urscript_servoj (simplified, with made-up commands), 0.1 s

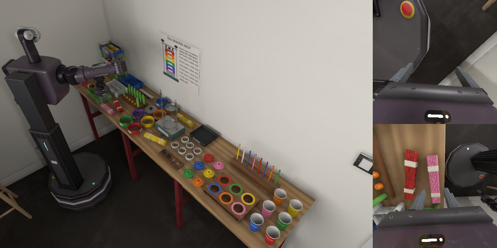R joints 105 67 -126 135 -69 -12 96, 309 -249 884, 1 0 -100, -84 54 0, 46. L joints 8 20 -120 30 3 -8 117, 74 293 393, 0 0 -100, 0 100 0, 110. Torso joints 746. Base. Camera -1198 -1250 2101, 73 16 -66, 21 -98 0
right: servoj([1.8271, 1.1728, -2.2027, 2.3484, -1.2097, -0.2068, 1.6728])
right: rq_move(148)
left: servoj([0.1392, 0.3549, -2.0922, 0.5155, 0.0519, -0.1390, 2.0507])
left: rq_move(0)
set_torso([0.746])
set_base([0.000, 0.000, 0.0000])

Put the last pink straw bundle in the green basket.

right: servoj([1.7945, 1.1646, -2.2131, 2.3258, -1.1808, -0.2329, 1.6534])
left: servoj([0.1394, 0.3553, -2.0923, 0.5166, 0.0518, -0.1395, 2.0506])
